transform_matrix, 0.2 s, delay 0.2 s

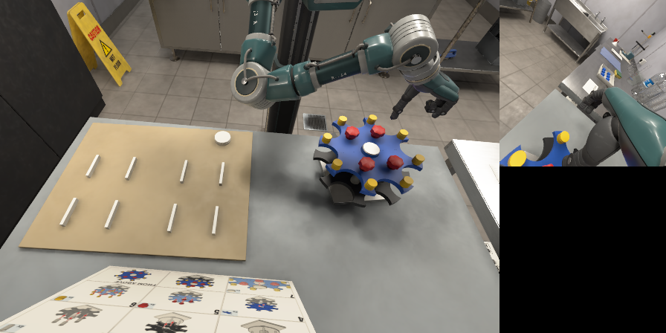R 424 146 212, 2 13 -99, 11 99 13, 80, tips 16 -6 124, 24 89 125, 6 89 125, -10 41 66, -22 39 60. Base. Camera 808 -357 611, -58 13 -81, 17 98 4
matrix: -0.993 0.113 0.020 0.424 0.115 0.985 0.129 0.146 -0.006 0.130 -0.991 0.212; gripper: 0.080; thumb: 0.016 -0.006 0.124; index: 0.024 0.089 0.125; middle: 0.006 0.089 0.125; ring: -0.010 0.041 0.066; little: -0.022 0.039 0.060
base: 0.000 0.000 0.000

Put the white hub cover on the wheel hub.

matrix: -0.983 -0.180 -0.015 0.384 -0.181 0.978 0.106 0.032 -0.005 0.107 -0.994 0.203; gripper: 0.071; thumb: 0.015 0.003 0.124; index: 0.024 0.090 0.125; little: -0.021 0.039 0.060
base: 0.000 0.000 -0.001
